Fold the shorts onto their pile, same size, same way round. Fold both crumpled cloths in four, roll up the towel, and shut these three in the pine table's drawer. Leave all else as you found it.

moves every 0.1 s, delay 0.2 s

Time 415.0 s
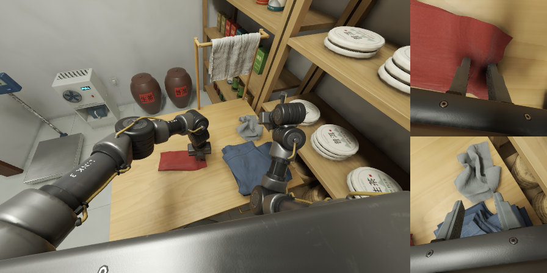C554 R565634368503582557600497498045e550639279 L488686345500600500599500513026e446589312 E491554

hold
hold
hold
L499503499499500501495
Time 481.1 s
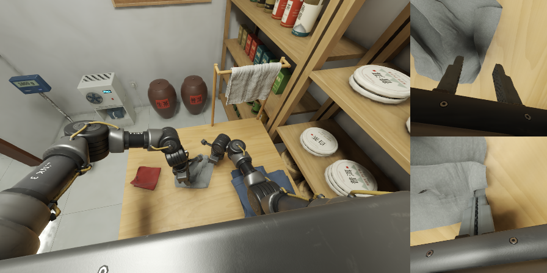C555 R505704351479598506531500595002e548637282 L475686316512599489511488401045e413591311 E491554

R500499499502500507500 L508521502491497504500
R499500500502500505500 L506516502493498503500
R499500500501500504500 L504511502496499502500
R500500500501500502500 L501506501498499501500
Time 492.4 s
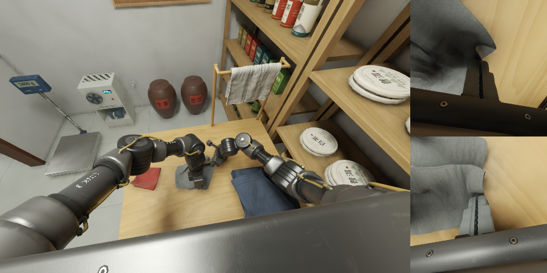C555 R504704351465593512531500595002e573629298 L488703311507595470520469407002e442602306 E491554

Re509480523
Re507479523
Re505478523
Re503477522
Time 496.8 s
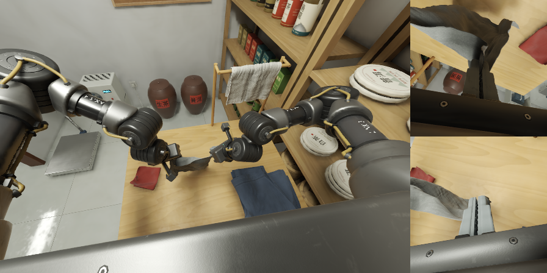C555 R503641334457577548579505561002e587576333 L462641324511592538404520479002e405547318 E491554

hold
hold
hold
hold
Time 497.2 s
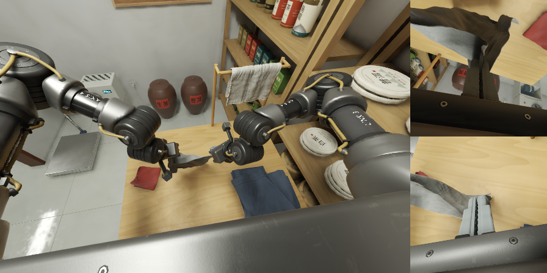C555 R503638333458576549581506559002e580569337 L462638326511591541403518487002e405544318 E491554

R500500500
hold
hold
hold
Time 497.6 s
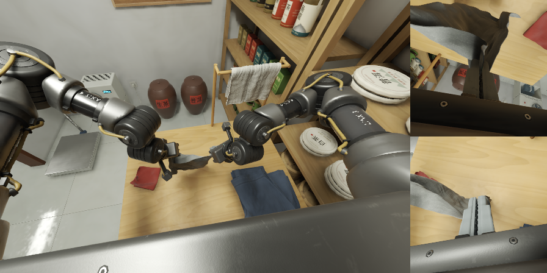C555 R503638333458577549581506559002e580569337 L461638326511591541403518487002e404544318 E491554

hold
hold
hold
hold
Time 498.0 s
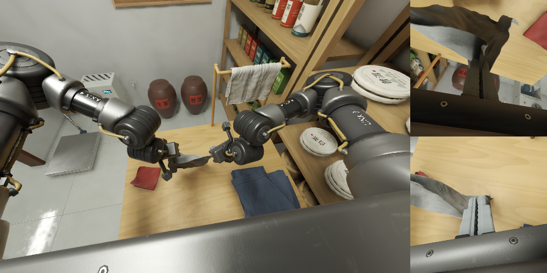C555 R503638333458577549581506559002e580569337 L462638326511591541403518487002e405544318 E491554

hold
hold
hold
hold
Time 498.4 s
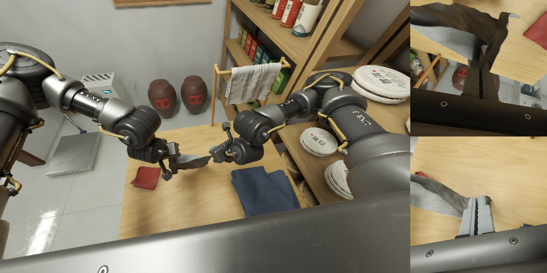C555 R503638333458577549581506559002e580569337 L462638326511591541403518487002e405544318 E491554

hold
hold
hold
hold
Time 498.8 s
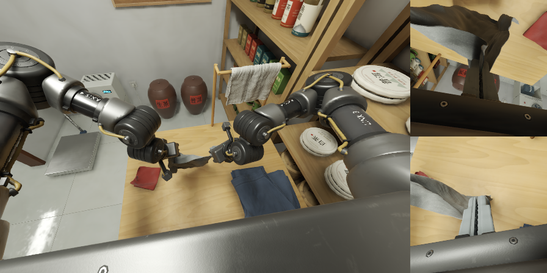C555 R503638333458577549581506559002e580569337 L462638326511591541403518487002e404544318 E491554

hold
hold
hold
hold
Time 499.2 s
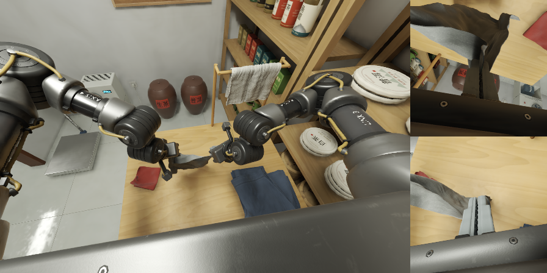C555 R503638333458577549581506559002e580569337 L462638326511591541403518487002e405544318 E491554

hold
hold
hold
hold
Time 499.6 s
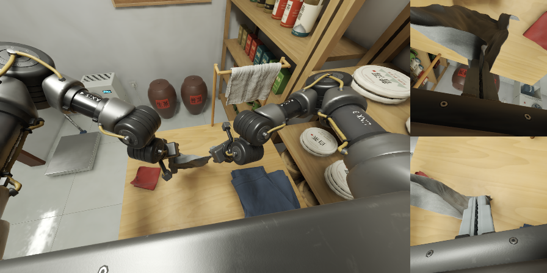C555 R503638333458577549581506559002e580569337 L462638326511591541403518487002e405544318 E491554

hold
hold
hold
hold
hold
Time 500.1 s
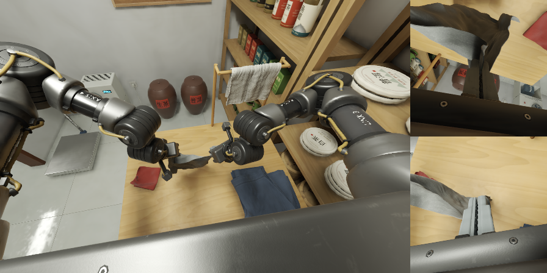C555 R503638333458577549581506559002e580569337 L462638326511591541403518487002e405544318 E491554

hold
R500499493499499499500e488489505 L501499494499500500500
R499497486497498498500e475473510 L501498487498500501500
R496497479495496497500e453437514 L502497482496501501500
R500497480495497496500e435409511 L501497481496501501500
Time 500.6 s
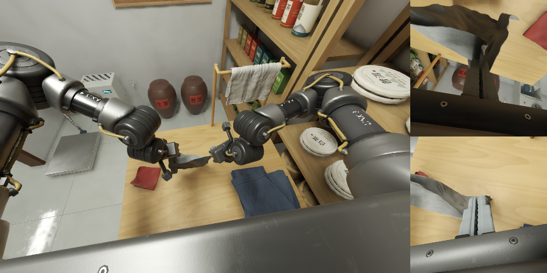C555 R503638332459577549581506559002e579568337 L462638325511591541403518487002e405544318 E491554

R503497482495497495500e423401500 L501497481495500500500
R506496482494497493500e421413486 L500497477494500501500
R507496475491495491500e434434480 L502497471491500501500
R507496471488493489500e454454480 L503497468489501501500
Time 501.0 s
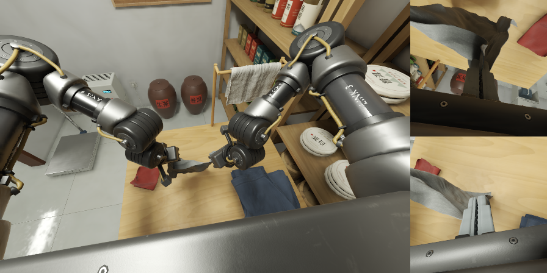C555 R503637325460581543578506562002e557540341 L462637318511593536402516486002e408542318 E491554

R506498472487492488500e472468484 L504498471488501501500
R504501480488493489500 L503500480489500502500
R502502490490495492500 L501501491492500501500
R500505501493498495500e515502504 L498504502495500500500
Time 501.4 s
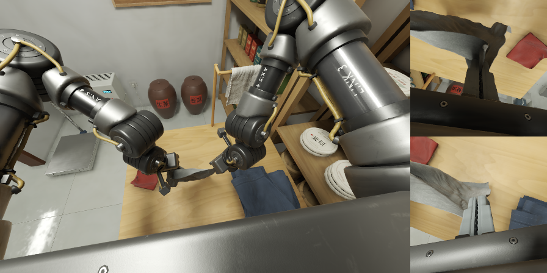C554 R505636315468591529574505567002e538520334 L463636308510597524402514485002e411540319 E491554

R498509513e525514510 L497509513
R496514521498501499500e531526514 L496515521
R496518528499502500500e538534516 L496519528501500500500
R496521531e540540515 L495521531
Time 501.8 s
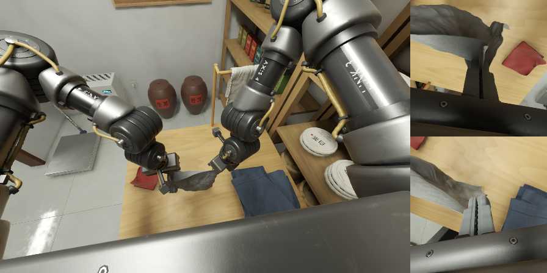C555 R505638314475595518571505570002e541519334 L463637307509598516402512484002e408541319 E491554

R496522531500502501500e539543512 L495522531502500499500
R495522529500503501500e533542508 L494521529
R495521525500504501500e527540505 L495521525502500498500
R495521522500504502500e521537503 L496520522503500498500
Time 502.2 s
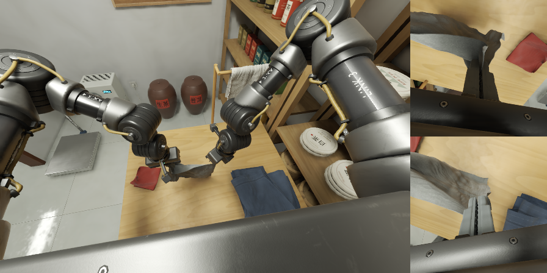C555 R503645325475595518573506568002e555533340 L461645317509598517402512484002e402548317 E491554

R496520521500504502500e520535501 L496521521
R497522521500504502500e518536499 L496522520503500499500
R498523520499505502500e517536498 L497522520503500499500
R497524520499505502500e511533497 L497523520503500498500
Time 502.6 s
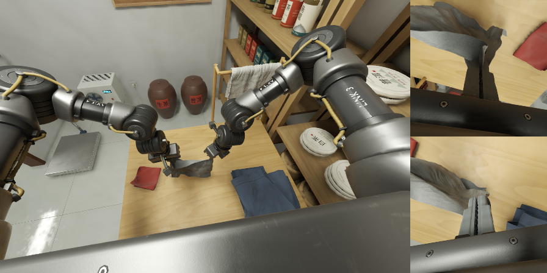C555 R502654334474595518576508564002e564548341 L459654327511597520402514484002e398555316 E491554

R497522520499505502500e507526497 L496522520503500498500
R496522520500504502500 L496523520503500498500
R496522520500504502500 L496523520503500499500
R496522521500505502500 L496522521503500499500
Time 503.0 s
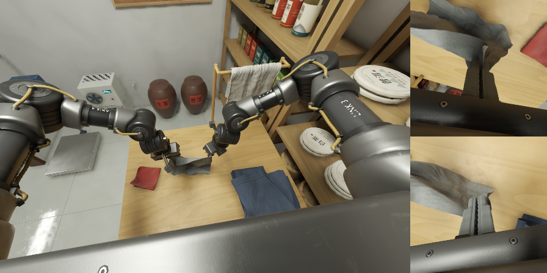C555 R501662342473595519580511560002e569560340 L458662334513597523403517485002e396562314 E491554

R497521521500505502500 L497521521503500499500
R497520522500505501500 L497520522503500499500
R496519522500504501500 L497519522
R495519523500505501500e489513498 L496519523502500499500
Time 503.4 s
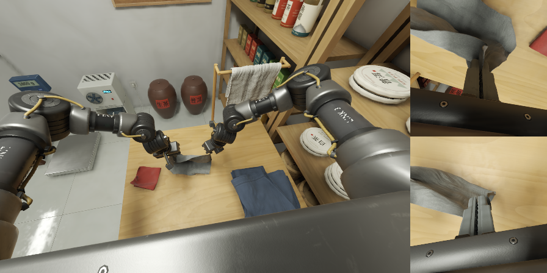C555 R499671350472594520583513555002e569567339 L456671342514595526403519485002e396569313 E491554

R496519524500505502500e489512498 L495519523503500499500
R496519524500505502500e489514497 L496518524
R496518524500505502500 L496518524503500500500
R496517524500505501500 L496517525
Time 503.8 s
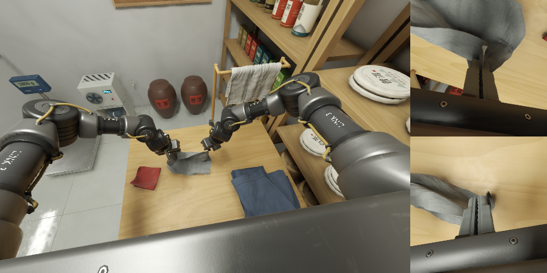C555 R498678359472594521586514549002e565572338 L455678351515595529403520486002e398574312 E491554

R496517525500505501500 L496518524503500500500
R496516523500504501500 L496515524
R497514521501504501500 L496514520502500500500
R497510516501503501500 L497510517502500500500
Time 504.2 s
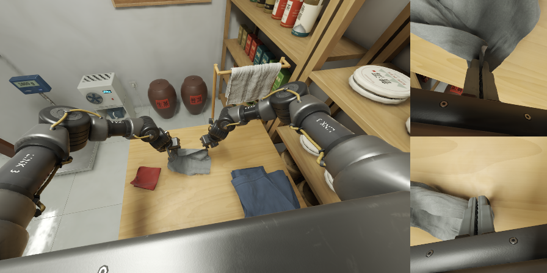C555 R496685368472593522588516544002e560579337 L453685361515594531403520486002e402580312 E491554

R498507513501503501500 L498508512
R499504508500502501500 L499504508
hold
R500500501 L499500501
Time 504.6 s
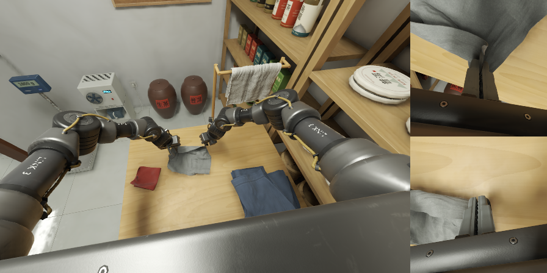C555 R495690375472593524590517540002e556584335 L452690367516593533403521487002e407584312 E491554

hold
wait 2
R500498497500501500500 L500499499
R500496494499502500500 L500497498500501500500
R499494489499503500500e504493503 L499496497
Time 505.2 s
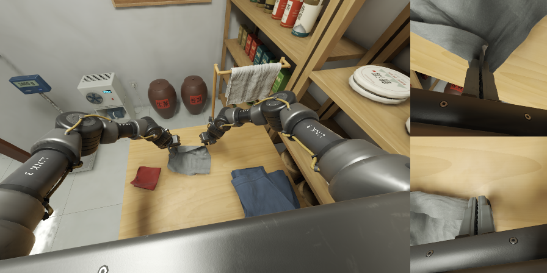C555 R495690376471593524590517539002e555584335 L452690368515593534403521487002e408584312 E491554

R499492485498504500500 L498495496499502500500
R498492480497506500500 L497495493499503500500
R497492477497507501500 L497495491498504500500
R497494475497508501500 L497497488498504500500e494492501
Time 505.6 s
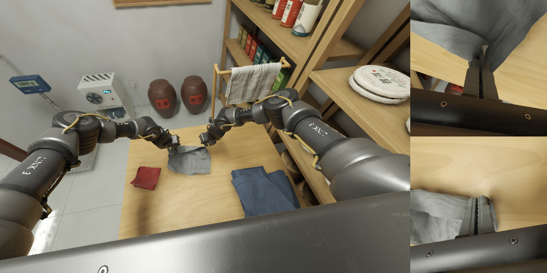C555 R495688372472593524592518536002e557582336 L452689367516593533403521488002e406583312 E491554

R497497475496508501500 L497498488498504500500
R497501475496508500500 L496501486498505500500
R497505474496508500500 L496504484497505500500
R496507474496508500500e503516494 L495507482496506500500
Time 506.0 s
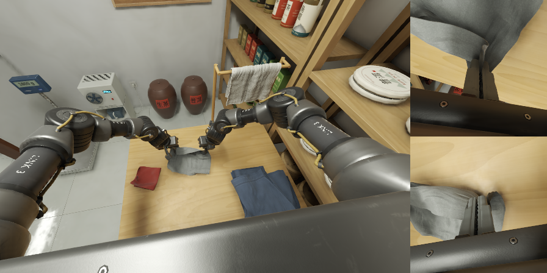C555 R494686364474594523594520526002e560582336 L451688363517594530402521492002e403580312 E491554

R496510474495508500500 L495509481496506500500e491506495
R497512475495508500500 L495511480496506500500e489511492
R497513476496508500500e499519492 L497511480496505499500
R497514477496507499500e500523489 L496512482497505499500
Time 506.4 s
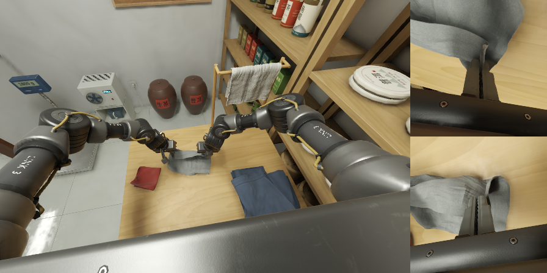C555 R493688354476595520597521515002e561587334 L449690357519595525402520499002e400581311 E491554

R497516479496507499500e498526487 L496513484497504500500
R498517481495506498500e497526485 L497515485497504500500
R498519482496506498500e496527484 L498516486497504500500
R499518484496505498500e496525485 L498516487497504500500
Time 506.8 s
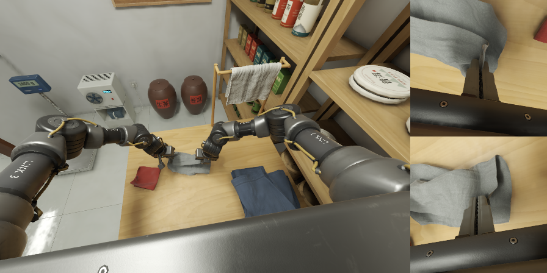C555 R491694344479596517598521503002e560597329 L447695350521596519402521504002e398585309 E491554

R499517487497504498500e495519488 L498514489497503500500
R499512492498503499500 L498511492498502500500
R499509494499502499500 L499508494
R500505497499502500500
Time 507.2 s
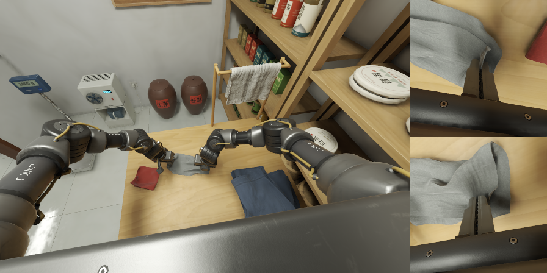C555 R491701339483598513598518496002e558605324 L446701345522597514403521508002e398588307 E491554

hold
hold
hold
R500498498 L500499500
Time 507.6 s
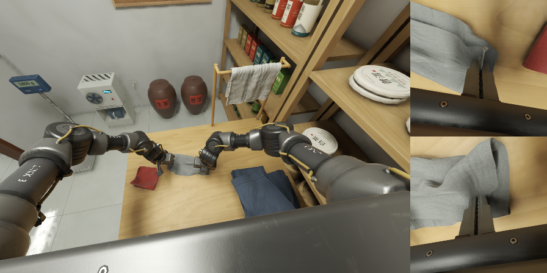C555 R491703338483598512598518493002e558606323 L446702344522597513403521508002e399589307 E491554

R500496497e502502498 L500498499
R499495495e504505496 L500497497
R499497494e504506495 L500497496
R500500493e503506496 L500499495
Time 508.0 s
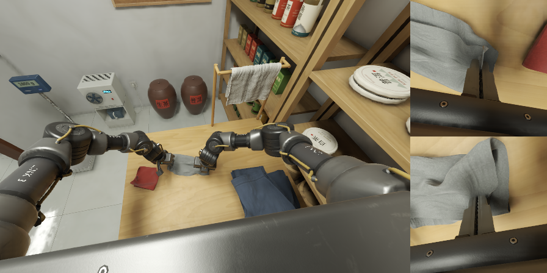C555 R491702337483598512598518493002e558606323 L446702344522597513403521508002e398589307 E491554

R500501494 L500501496
R500503495 L500503496
R500504496 L500504497
hold
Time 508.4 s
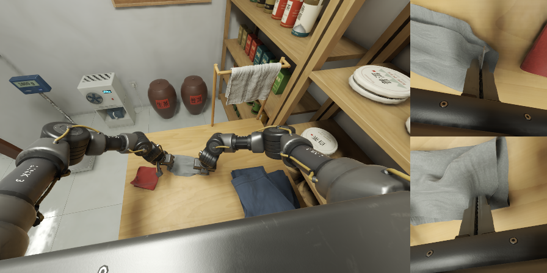C555 R490702335483598512598518493002e559608322 L446702342522597513403521508002e397589307 E491554

hold
hold
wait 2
R499500500500500498505 L500501500499501502505
R499501500499500496511 L501501500499500504510e507503502
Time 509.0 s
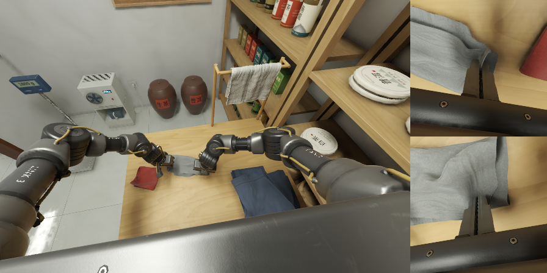C555 R490703334483598512598518493002e559609321 L446703342522597513403521508002e397589306 E491554

R498501501499500494500 L502501500498500508500e514502504
R499502501498500491511e476502497 L501501500498500511510
R500501500498500489500 L499501500497500513500
R503502499497500489500e473506492 L497501499497500514500
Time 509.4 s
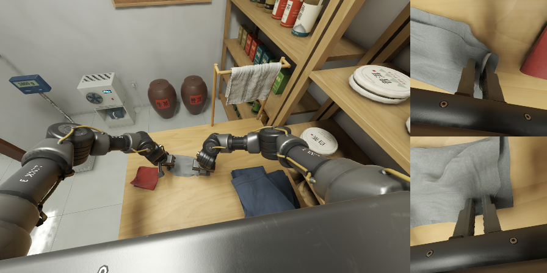C555 R490703334488599511599513493019e556608321 L446703341516598512401515508019e400590307 E491554

R509501499499500492500 L492501500498500510500e515503503
R518502498499500496500 L488501501e500505498
R526501498 L481501501
R529501498 L480501501
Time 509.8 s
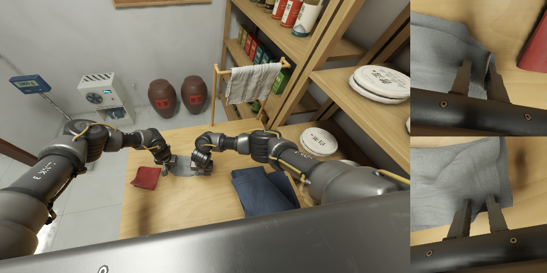C555 R493704334501600509600500493024e548610319 L444703342501600508400500508022e408590309 E491554

R525500498 L481500501
R519499498500500500503 L486499501500500500503
R511494499 L491494500
R506488499500500500504 L494488500
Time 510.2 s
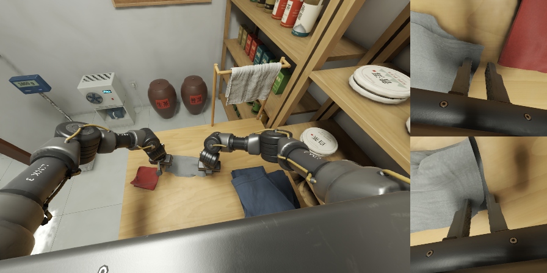C555 R502704333501600509600500493024e558610320 L437703342501600508400500508025e403590308 E491554

R503480500 L496479501
R503475500 L497474501500500500505
R502472500 L498472500
R502472501500500500505 L498472500500500500503
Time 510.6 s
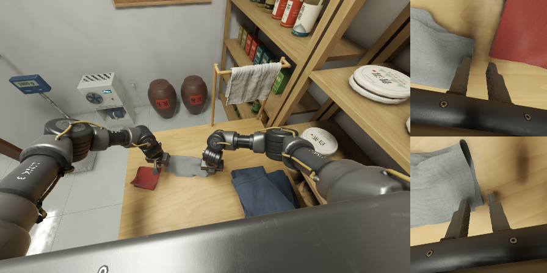C555 R504699333501600509600500493028e561609321 L435698342501600509400500508030e400587309 E491554

R502474501501499501500e507487509 L497474499501500499500
R502476501503497502503e510483511 L497476499503500498503
R502477502504496503500e511479513 L496478497504500498500
R502477502504496503503e512479512 L497478496504500497503
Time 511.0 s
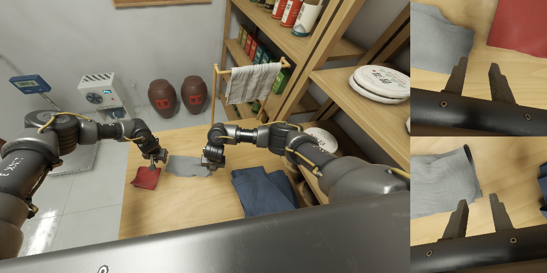C555 R505688333499600510600501494036e563605323 L434688342502600510400501508036e395580309 E491554

R502477502503496504500e513485508 L497478495504500497500
R502478502503496504500e514493503 L497479494504500497500
R503481502503496503500e513498500 L498481494503500498500
R502483503503497503503e510498499 L498483495503500498503
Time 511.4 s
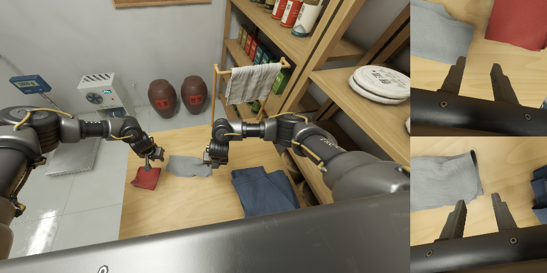C555 R506679334493599515600507500039e569598328 L433679340505599516400504508039e385573307 E491554

R502487502502498502500e508499499 L498488496
R501491501 L498492497502500499500
R500496500501499501500
hold
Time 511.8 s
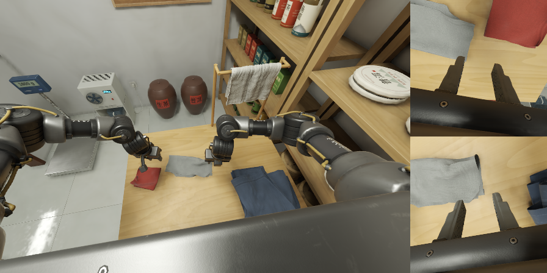C555 R506674335490598518599509503042e572597328 L432674339507598519401506508042e381570305 E491554

hold
hold
R503499500500498499500 L502502501499500500500
R506498500501496499500e503491504 L504505502498500501497
R511497500503493498500e506486506 L508509505497500501500
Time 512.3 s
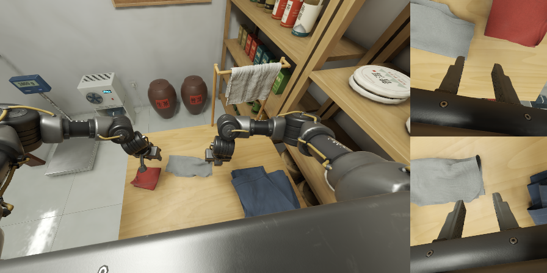C555 R506673335489598518599510504042e573597328 L432673339508598519401506509042e380570305 E491554

R514496500504490498500e511481508 L511512507497500501500
R519495500506487497500e514479508 L514515509496500502500
R522494501507485496500e516479507 L515517510495501502497
R523493501507483496500e518483503 L515518510495501502500
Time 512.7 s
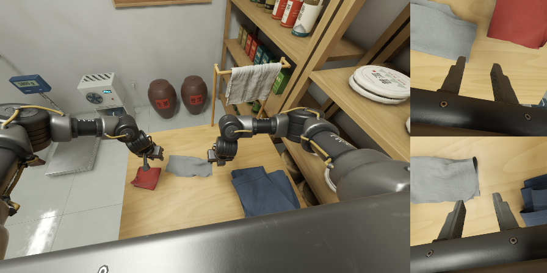C555 R511672335490597521599507515042e577591330 L435677341507599516400505508039e387573308 E491554

R523493502507483496500 L513518509495500502500
R522493503507483496500 L512518507495500503500
R521494503507483495500 L510518505495500503500
R520494504508484494500 L508517504496501502500
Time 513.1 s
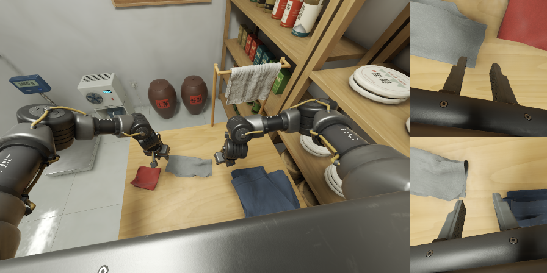C555 R518670335490596527594500534042e582586331 L440683344504599510400503509036e396576311 E491554

R520494505509485493500 L506517502497500501497
R520493506509486493500 L505516502
R519493507509486493500 L505515501499500500500
R519493507510486492500 L505515501499500500500
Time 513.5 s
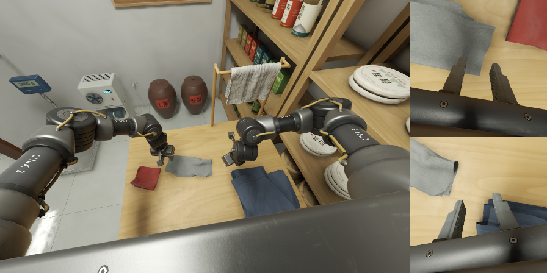C555 R526668337490593535585489552042e589584329 L443690346501600504400501509034e405581313 E491554

R518493508510486492500 L505515501499500501500
R517493509510486492500 L504514501499500501500
R517493510510486492500 L503514501498500501500
R515494508509488493500e521496492 L502512500
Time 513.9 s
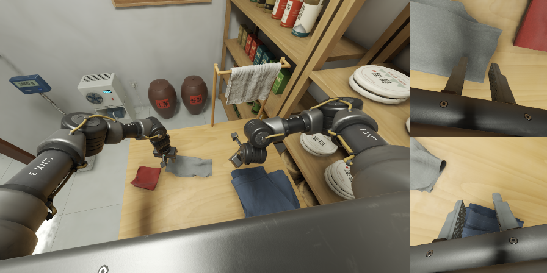C555 R533665340492589545572474565042e595583328 L445696346501600502400501509033e411586312 E491554

R512495507508490494500e521496492 L501510500
R508496506506492496500e517496492 L500507499
R505497504504494497500e514498493 L500505500500500500500
R503498502
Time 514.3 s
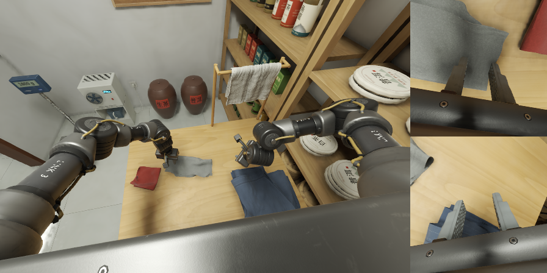C555 R539663343492583555556459572042e604581324 L446701346500600500400500509033e417590312 E491554

hold
hold
hold
hold
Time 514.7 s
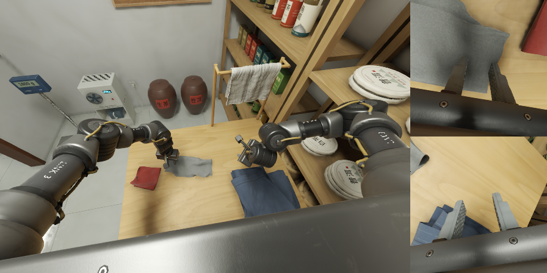C555 R541662344491582556553456573042e606581323 L446702346500600500400500509033e417591311 E491554

hold
R499500499
hold
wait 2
L500501500
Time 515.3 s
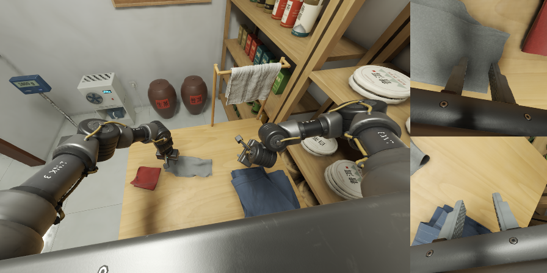C555 R540662344491582556553456573042e606581323 L446702346500600500400500509033e417591311 E491554

L500503500
L501504500
L501504500
L501503500500501500500
L501503499
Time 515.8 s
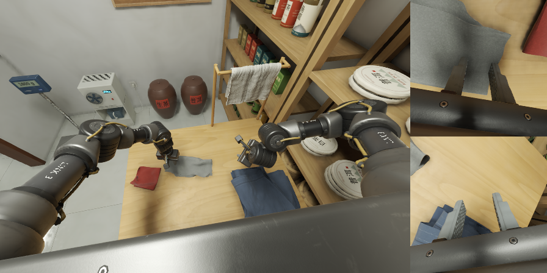C555 R540662344491582556553456573042e606581323 L446703346500600500400500509033e418591311 E491554

L501502499
L500501500
hold
hold
